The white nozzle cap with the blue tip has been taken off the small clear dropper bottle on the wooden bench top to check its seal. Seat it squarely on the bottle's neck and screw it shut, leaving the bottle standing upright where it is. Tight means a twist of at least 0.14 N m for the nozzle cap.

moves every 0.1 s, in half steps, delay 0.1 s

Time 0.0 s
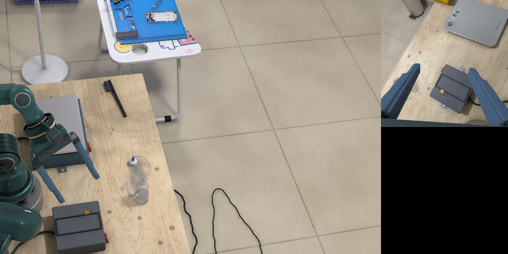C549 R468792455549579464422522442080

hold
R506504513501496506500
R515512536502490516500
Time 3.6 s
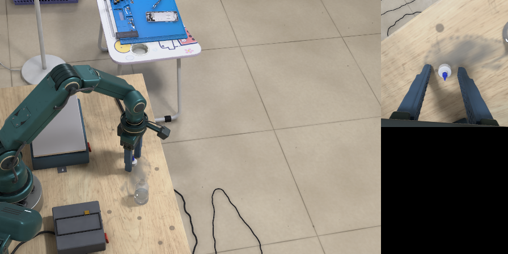C549 R495845516500600500460500408044

R500500500500500500474
hold
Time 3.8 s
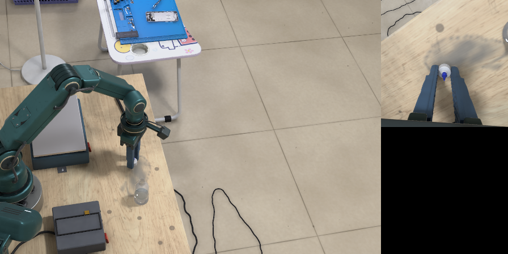C549 R495845516500600500460500408020

R500496500
R500480500500498500500
R501456498500494500500
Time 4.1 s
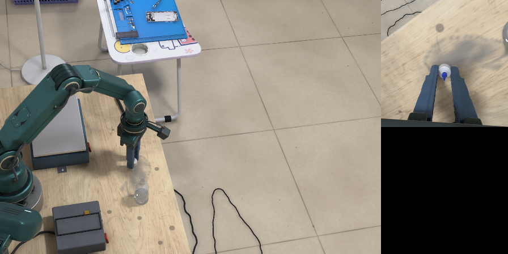C549 R495845516500600500460500408020

R502428494500488500500
R503406488500480500500
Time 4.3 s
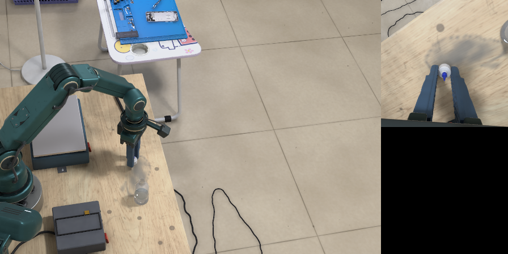C549 R495842516500600500461500408020

R506396473500476500500
R509398456500474500500
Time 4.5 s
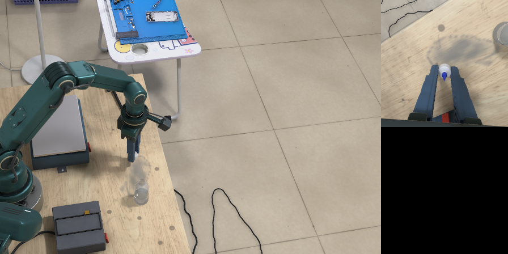C549 R495835515500600500466500406020

R515416433499474502500
R520438413499474502500
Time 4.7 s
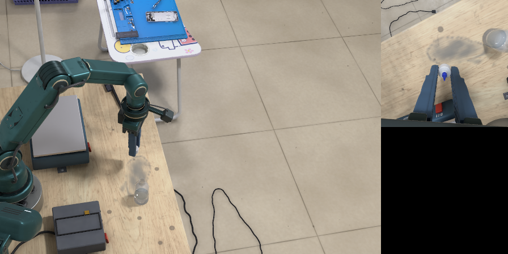C549 R496826513500600501473501404020

R523466398497474501500
R525488395498476499500
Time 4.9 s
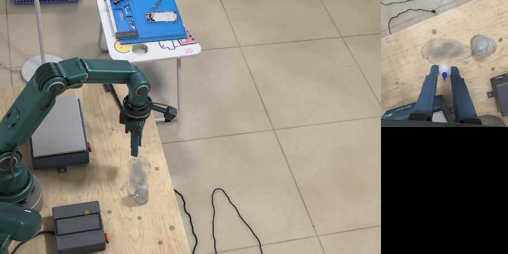C549 R497820506500600501480501402020

R521504409498478499500
R516510427498480499500
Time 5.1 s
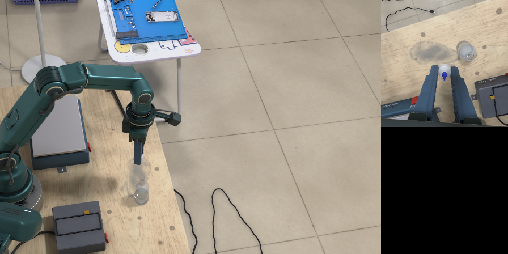C549 R499818497500600501488501401020

R510510454498486499500
R506508475498490499500
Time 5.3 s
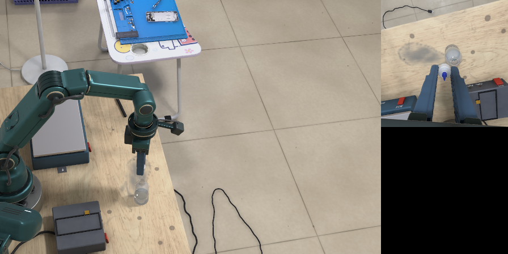C549 R501819490500600501494501400020

R502504489
hold
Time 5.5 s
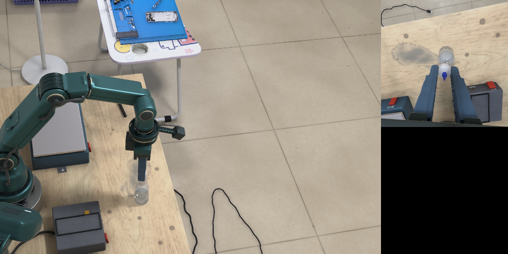C549 R501820488500600500497500400020

hold
hold
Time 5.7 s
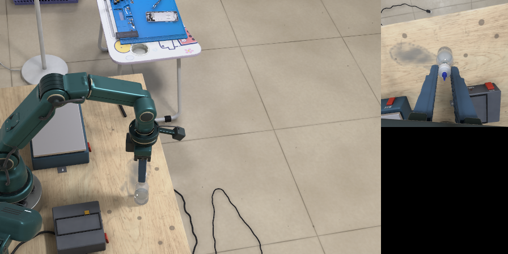C549 R501820487500600500498500400020

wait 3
R500508500
R500518500
R500522500
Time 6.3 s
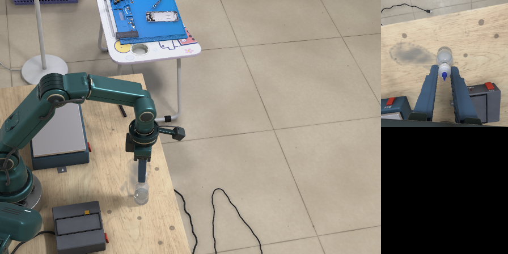C549 R501820487500600500498500400020

R501522498
R500518500
